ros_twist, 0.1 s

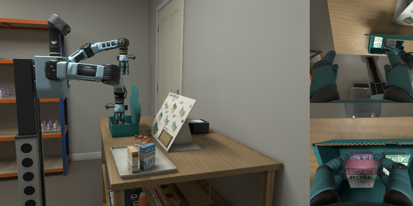R 418 -40 65, -3 0 -100, 5 100 0, 56, tips 19 -36 131, 19 36 131, -19 41 131, -19 -41 131. L 499 215 390, 0 0 -100, 0 -100 0, 112, tips 19 66 131, 19 -66 131, -19 -66 131, -19 66 131. Base. Camera 181 -1482 414, 31 94 -14, 95 -31 1

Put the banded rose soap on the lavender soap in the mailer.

right_twist: {linear: {x: -0.012, y: 0.003, z: -0.033}, angular: {x: -0.01, y: 0.06, z: 0.00}}
right_gripper: {position: 0.061}
right_thumb: {thumb_x: 0.000, thumb_y: -0.064, thumb_z: 0.000}
right_index: {index_x: 0.000, index_y: 0.062, index_z: 0.002}
right_middle: {middle_x: 0.000, middle_y: 0.054, middle_z: 0.035}
right_ring: {ring_x: 0.000, ring_y: -0.055, ring_z: 0.035}
left_twist: {linear: {x: -0.007, y: 0.000, z: 0.003}, angular: {x: 0.00, y: 0.00, z: 0.00}}
left_gripper: {position: 0.112}
left_thumb: {thumb_x: 0.000, thumb_y: 0.000, thumb_z: 0.000}
left_index: {index_x: 0.000, index_y: 0.000, index_z: 0.000}
left_middle: {middle_x: 0.000, middle_y: 0.000, middle_z: 0.000}
left_ring: {ring_x: 0.000, ring_y: 0.000, ring_z: 0.000}
cmd_vel: {linear: {x: 0.000, y: 0.000}, angular: {z: 0.00}}
